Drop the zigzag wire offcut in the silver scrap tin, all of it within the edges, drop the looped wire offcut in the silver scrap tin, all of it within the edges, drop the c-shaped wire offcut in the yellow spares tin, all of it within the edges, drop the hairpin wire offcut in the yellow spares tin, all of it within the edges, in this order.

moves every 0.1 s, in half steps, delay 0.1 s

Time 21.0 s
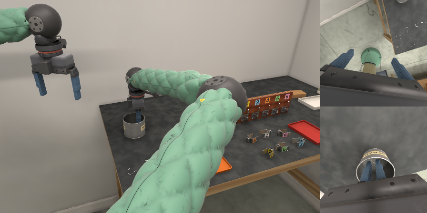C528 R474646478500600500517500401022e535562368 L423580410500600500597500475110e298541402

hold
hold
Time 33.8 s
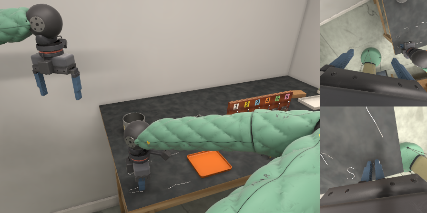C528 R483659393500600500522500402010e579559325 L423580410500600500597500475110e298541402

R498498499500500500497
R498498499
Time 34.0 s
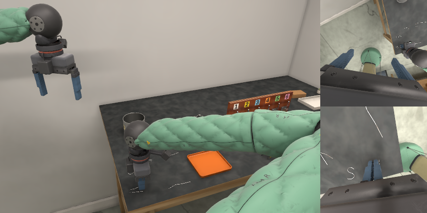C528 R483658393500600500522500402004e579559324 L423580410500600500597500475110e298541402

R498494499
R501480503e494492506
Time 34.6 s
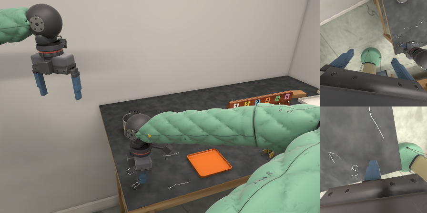C528 R485652396500600500522500402000e579555323 L423580410500600500597500475110e298541402

R537454552
R525474533
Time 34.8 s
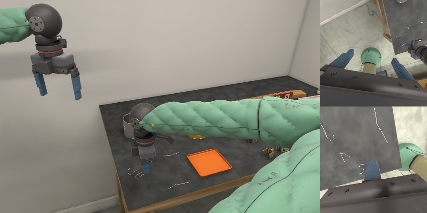C528 R488645400500600500522500402000e580553321 L423580410500600500597500475110e298541402

R507488511
hold
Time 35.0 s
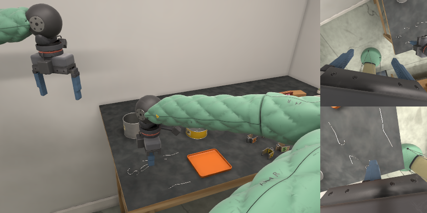C528 R491643405500600500522500402000e580553321 L423580410500600500597500475110e298541402

R498496496
hold
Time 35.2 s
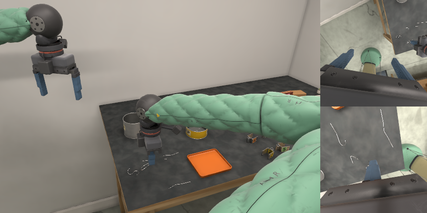C528 R491642405500600500522500402000e580553321 L423580410500600500597500475110e298541402

hold
hold
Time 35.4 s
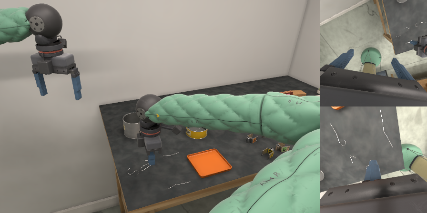C528 R491642405500600500522500402000e580553321 L423580410500600500597500475110e298541402

hold
hold
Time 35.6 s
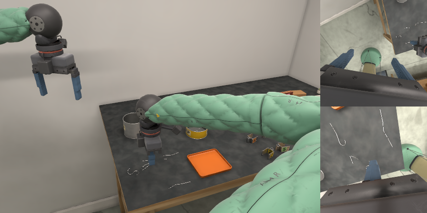C528 R491642405500600500522500402000e580553321 L423580410500600500597500475110e298541402

R519490527e492500514
R542484558e489500519
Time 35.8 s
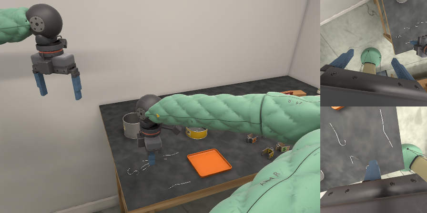C528 R491642405500600500522500402000e580553321 L423580410500600500597500475110e298541402

R556484578e489508522
R561488585e485512529
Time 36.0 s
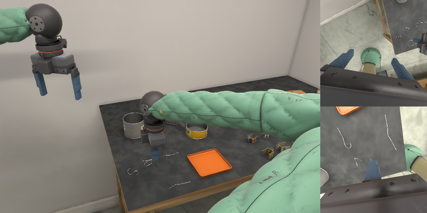C528 R496641411500600500522500402000e579552321 L423580410500600500597500475110e298541402

R563490586e483514532
R565490587e481514535
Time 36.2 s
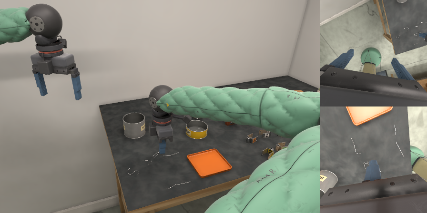C528 R502640420500600500522500402000e578553323 L423580410500600500597500475110e298541402

R564490584e475514541
R565490587e471512545
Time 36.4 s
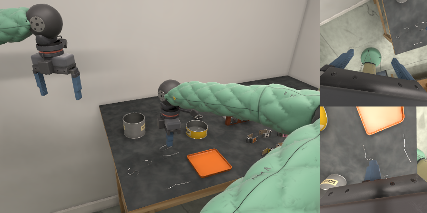C528 R510639429499600499522500402000e577553326 L423580410500600500597500475110e298541402

R564490584
R565490587
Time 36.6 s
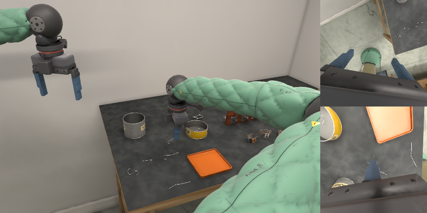C528 R517639439499600499522500402000e575554329 L423580410500600500597500475110e298541402

R563492586
R565492587
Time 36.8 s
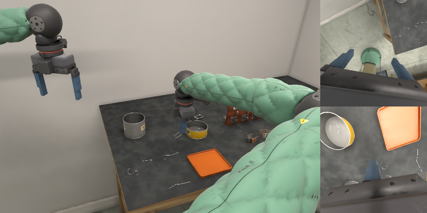C528 R524638448499600499522499402000e572556333 L423580410500600500597500475110e298541402

R565494587e450528568
R563504586e443532573
